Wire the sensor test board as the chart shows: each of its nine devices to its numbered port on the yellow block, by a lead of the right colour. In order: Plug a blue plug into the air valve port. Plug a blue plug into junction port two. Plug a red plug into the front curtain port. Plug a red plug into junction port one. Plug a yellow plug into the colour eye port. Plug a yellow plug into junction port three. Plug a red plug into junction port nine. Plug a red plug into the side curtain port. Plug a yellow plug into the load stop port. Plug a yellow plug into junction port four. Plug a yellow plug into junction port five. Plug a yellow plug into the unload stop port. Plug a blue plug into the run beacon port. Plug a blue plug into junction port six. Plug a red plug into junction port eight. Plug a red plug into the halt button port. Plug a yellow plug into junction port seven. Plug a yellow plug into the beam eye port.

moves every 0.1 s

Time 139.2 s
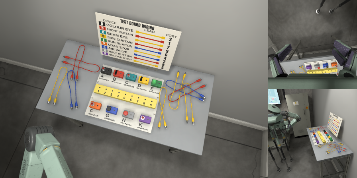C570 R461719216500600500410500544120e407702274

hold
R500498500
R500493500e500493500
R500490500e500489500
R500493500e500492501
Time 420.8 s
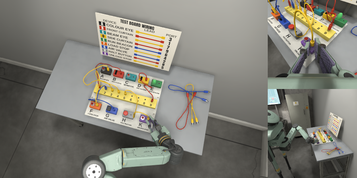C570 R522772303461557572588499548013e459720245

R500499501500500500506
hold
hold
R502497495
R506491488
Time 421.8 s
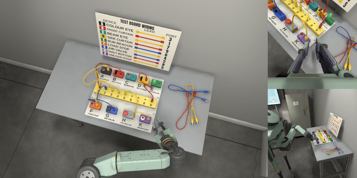C570 R532757297484573566586478546024e454724241

R529481517484499463500
R534490520481497463500
R536498522480495465500
R538503523478491468500
R541505524476488470500
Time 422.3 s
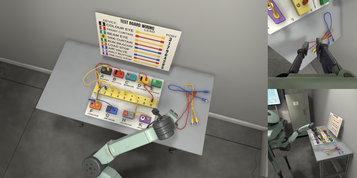C570 R550752307534587536555450567024e458743251

R544507526476484474500
R548508530477481479500
R550508532481482486500
R552508533486484491500
R551508533493489496500
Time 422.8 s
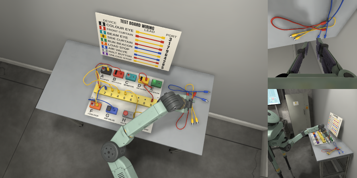C570 R577756323555582517514471595024e479748265

R551509533498495499500
R548513533
R544520534
R535526530
R524526523
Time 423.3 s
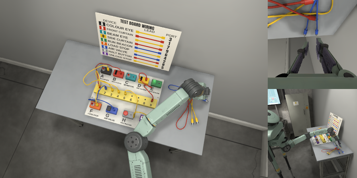C570 R602766341555582516510474596024e505746274

R515524517
R510520513
R505513509
hold
R500501501
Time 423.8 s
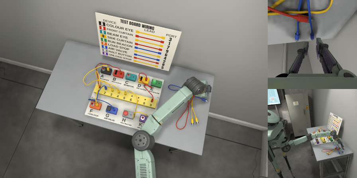C570 R607775347555582517510473596024e512749275

hold
hold
R501506501500498502500
R502512503501497504500
R502515504501497505500
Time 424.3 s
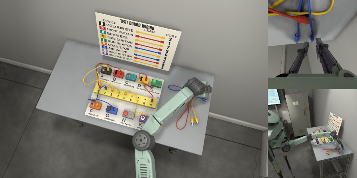C570 R608777347553583519508472596024e513749275

R500515504500498504500
R499513503500499502500
R498510503
R499506502
hold
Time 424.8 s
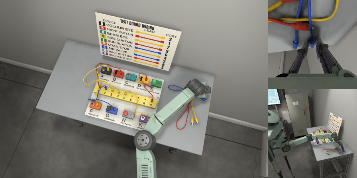C570 R608783349549585520508473596024e514751275

hold
R500502501500500501496
hold
hold
hold
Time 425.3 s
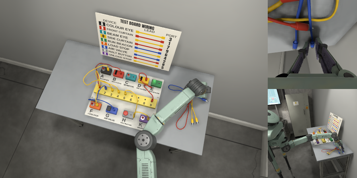C570 R608783349549585520508473596020e515750275

R500502501501500500488
hold
hold
hold
hold
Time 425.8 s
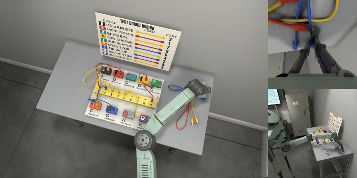C570 R608783349549585521508472596013e514751275

R500500500500500500495
hold
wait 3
R500490498e501499500
R500479495501502500500
R498471494507510502500
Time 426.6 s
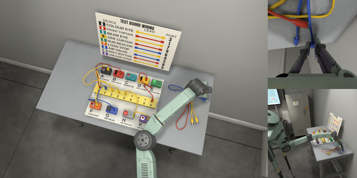C570 R608777348549585521511470595013e514750275

R495465495514518503500
R493465496519525505500
R492467498523529507500
R491468499525530508500
R492471498525529508500
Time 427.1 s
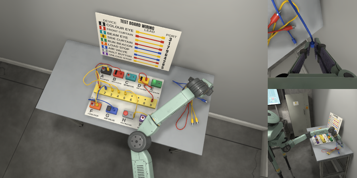C570 R603759346552580530557441558013e507742274

R492471498526529509500
R492473499525528509500
R491474499525529510500
R490474499526528512500
R490474498526527512500
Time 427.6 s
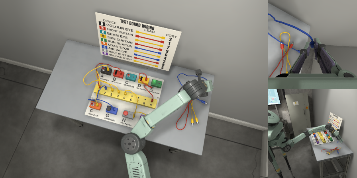C570 R598744345556574538582444489013e500737272

R488474498527527512500
R487473497527526513500
R485472497527525514500
R481468496527525515500
R476465496526523514500
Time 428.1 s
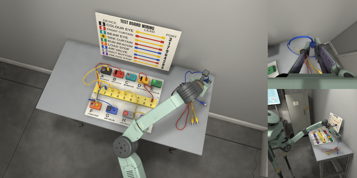C570 R589727344559566547571487430013e491732269

R472461495519515508500
R472461494511507501500
R475462495506502498500
R480466497503500497500
R485469497502500497500
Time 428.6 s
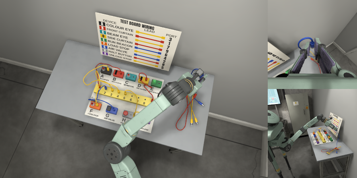C570 R576707341563558552564500423013e482727264

R489473498503500497500
R492475499503500497500
R494477499502500497500
R496477499502500498500
R497478499502500498500e504493501
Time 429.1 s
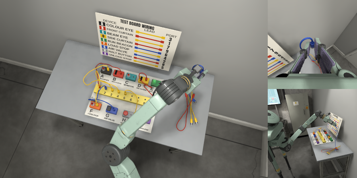C570 R572693340566553554563500423013e482722262

R499479500502500498500
R499479501502500498500
R500479500502500498500
R500478499502499497500
R500476500502499497500
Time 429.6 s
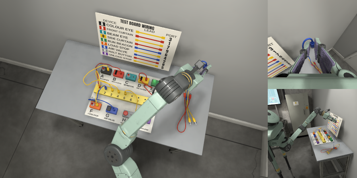C570 R572681340568548556564500423013e485717262

R500474500502500497500
R501475500502500498500
R500477500503500498500
R500485500
hold
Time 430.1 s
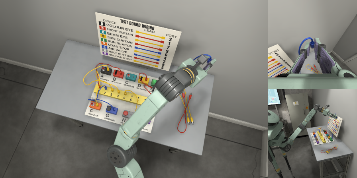C570 R572670340570544557563500423013e489711261

R500500500
hold
hold
hold
hold
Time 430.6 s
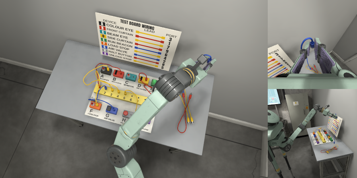C570 R572670340570543557563500423013e488711261

hold
hold
hold
hold
hold
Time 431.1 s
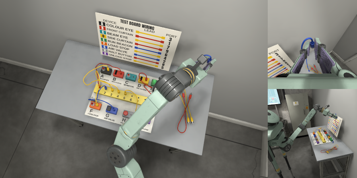C570 R572671340570543557563500423013e488711261

hold
hold
hold
hold
hold
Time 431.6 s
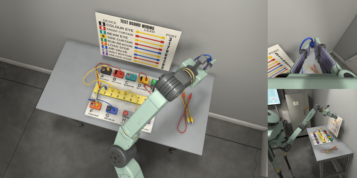C570 R572671340570543557563500423013e488711261

hold
hold
hold
hold
hold
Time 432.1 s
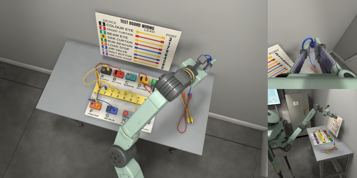C570 R572671340570543557563500423013e488711261

hold
hold
hold
hold
hold
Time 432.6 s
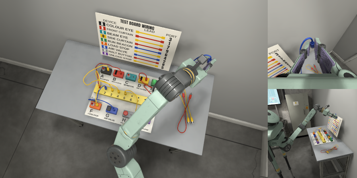C570 R572671340570543557563500423013e488711261

hold
hold
hold
hold
hold
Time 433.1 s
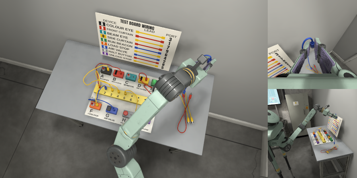C570 R572671340570543557563500423013e488711261

hold
hold
hold
hold
hold
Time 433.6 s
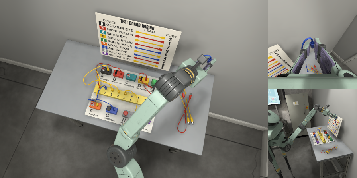C570 R572671340570543557563500423013e488711261

hold
hold
hold
hold
hold
